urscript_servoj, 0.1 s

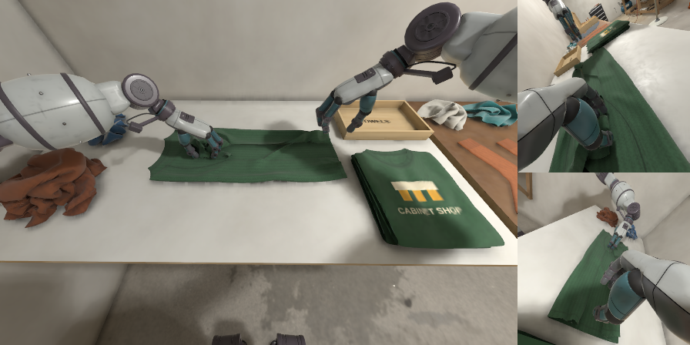R joints 132 63 -99 104 123 -64 -54, 674 -242 156, 1 0 -100, 4 100 0, 53, tips 21 21 153, 30 95 155, 5 95 155. L joints 112 59 -89 104 112 -56 -51, 684 196 32, 0 -2 -100, -8 100 -2, 44, tips 21 -26 153, 30 -90 155, 6 -91 154. Torso joints 352. Base. Head 0 52. Camera 235 0 495, 62 0 -79, 0 -100 0
servoj([2.3085, 1.0984, -1.7351, 1.8225, 2.1489, -1.1124, -0.9503]) # right
rq_move(142) # right
set_thumb([0.021, 0.021, 0.153]) # right
set_index([0.030, 0.095, 0.155]) # right
set_middle([0.005, 0.095, 0.155]) # right
servoj([1.9555, 1.0285, -1.5487, 1.8066, 1.9521, -0.9814, -0.8882]) # left
rq_move(161) # left
set_thumb([0.021, -0.026, 0.153]) # left
set_index([0.030, -0.090, 0.155]) # left
set_middle([0.006, -0.091, 0.154]) # left
set_torso([0.352])
set_base([0.000, 0.000, 0.0000])
set_head([-0.0005, 0.9075])

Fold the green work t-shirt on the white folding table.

rq_move(141) # right
set_index([0.030, 0.095, 0.154]) # right
set_middle([0.005, 0.095, 0.154]) # right
rq_move(176) # left
set_thumb([0.021, -0.030, 0.153]) # left
set_index([0.030, -0.085, 0.155]) # left
set_middle([0.006, -0.086, 0.154]) # left
